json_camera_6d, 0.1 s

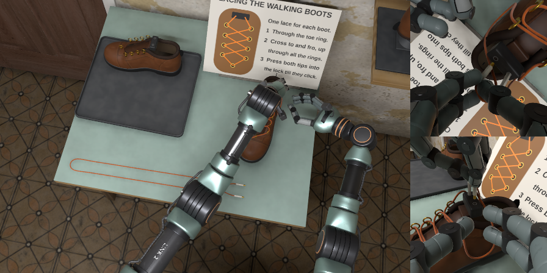R 280 -102 1337, -73 -46 51, 62 -75 21, 9, tips 0 -13 145, 12 13 147, -12 12 146. L 216 -148 1329, 27 -24 93, -83 43 35, 0, tips 0 7 146, 12 -5 147, -12 -5 146. Base. Camera 2144, 1 -36 -93
{"right": {"position": [0.280, -0.102, 1.337], "rotation": [-0.290, -0.471, -0.833, 0.623, -0.754, 0.209], "gripper": 0.009, "thumb": [0.000, -0.013, 0.145], "index": [0.012, 0.013, 0.147], "middle": [-0.012, 0.012, 0.146]}, "left": {"position": [0.216, -0.148, 1.329], "rotation": [0.483, 0.871, 0.085, -0.832, 0.427, 0.355], "gripper": 0.000, "thumb": [0.000, 0.007, 0.146], "index": [0.012, -0.005, 0.147], "middle": [-0.012, -0.005, 0.146]}, "base": [0.000, 0.000, 0.000]}

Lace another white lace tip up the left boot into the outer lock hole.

{"right": {"position": [0.280, -0.102, 1.337], "rotation": [-0.290, -0.472, -0.833, 0.623, -0.753, 0.210], "gripper": 0.008, "thumb": [0.000, -0.013, 0.145], "index": [0.012, 0.013, 0.147], "middle": [-0.012, 0.012, 0.146]}, "left": {"position": [0.216, -0.147, 1.331], "rotation": [0.476, 0.875, 0.083, -0.834, 0.420, 0.357], "gripper": 0.000, "thumb": [0.000, 0.003, 0.144], "index": [0.012, 0.000, 0.145], "middle": [-0.012, -0.002, 0.145]}, "base": [0.000, 0.000, 0.000]}
